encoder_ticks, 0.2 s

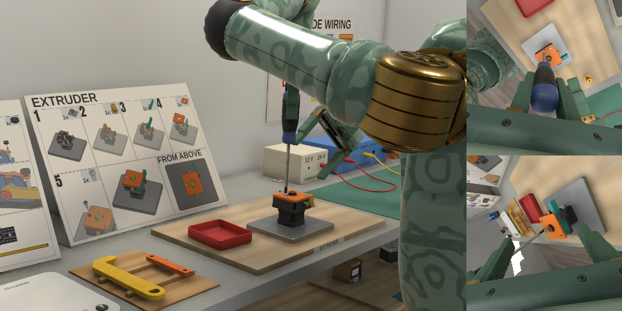R joints 46 43 -29 109 -118 90 35, 498 -145 149, 15 75 -65, -27 -60 -75, 90. L joints 112 1 -85 76 -121 121 78, 482 -51 255, 1 0 -100, 70 -72 1, 29. Torso joints 288. Base. Camera -304 951 450, 66 -71 -22, -73 -69 4
2574,2539,1718,3286,711,3078,2443,90,3320,2060,1082,2908,669,3426,2940,29,288,0,0,2048

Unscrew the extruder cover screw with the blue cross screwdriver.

2575,2539,1717,3285,711,3078,2442,90,3295,2058,1111,2907,616,3461,3114,0,288,0,0,2048
